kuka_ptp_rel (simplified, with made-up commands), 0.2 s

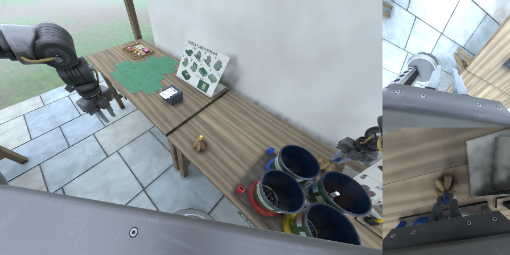R joints 83 30 129 43 60 21 47, 509 -655 114, 1 0 -100, -62 -78 -1, 15. L joints 121 55 -128 114 -73 11 35, 459 410 309, 0 0 -100, 94 -34 0, 26. Torso joints 823. Base. Camera 124 10 751, 60 9 -80, 14 -99 0

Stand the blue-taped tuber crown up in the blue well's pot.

R: PTP_REL {A1 4.78, A2 -2.55, A3 -4.72, A4 6.89, A5 2.28, A6 -1.38, A7 -2.08}
R: GRIP(0.0)
L: PTP_REL {A1 0.05, A2 0.17, A3 -0.03, A4 0.05, A5 -0.01, A6 -0.03, A7 -0.11}
